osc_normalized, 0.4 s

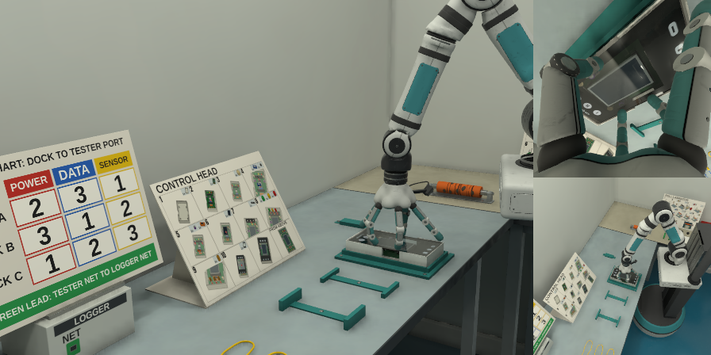R 414 51 59, 1 0 -100, 28 96 0, 90, tips 0 -55 146, 110 -36 132, 31 42 146, -30 42 146, -106 -34 135. Base. Camera 204 1581 616, 33 -91 -25, -94 -34 -3

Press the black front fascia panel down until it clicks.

[0.017, -0.001, 0.141, 0.002, -0.004, -0.001, -0.16, 0.000, -0.022, -0.002, 0.007, 0.000, -0.007, 0.014, 0.029, 0.001, -0.022, 0.025, -0.005, -0.013, -0.004, -0.006, 0.000, 0.000, 0.000]
